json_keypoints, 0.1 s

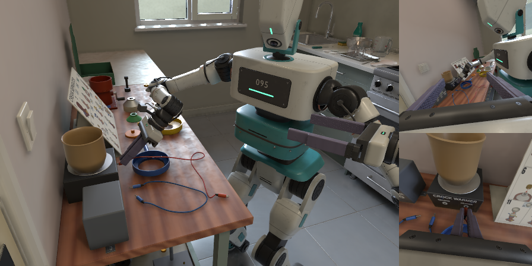R 533 -276 52, 64 -28 -71, -39 -92 0, 10. L 331 255 319, 12 -99 -7, -99 -12 -10, 128. Base. Camera 911 507 616, -61 -64 -48, -73 68 1
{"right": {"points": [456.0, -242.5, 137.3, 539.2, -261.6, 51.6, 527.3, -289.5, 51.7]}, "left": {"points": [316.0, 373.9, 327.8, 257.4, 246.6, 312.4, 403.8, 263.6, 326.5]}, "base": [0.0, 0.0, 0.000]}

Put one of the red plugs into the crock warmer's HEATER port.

{"right": {"points": [466.5, -247.9, 136.3, 549.9, -273.9, 53.4, 541.6, -292.3, 53.3]}, "left": {"points": [317.0, 373.6, 327.5, 258.4, 246.3, 312.2, 404.8, 263.3, 326.1]}, "base": [-0.1, 0.0, 0.000]}
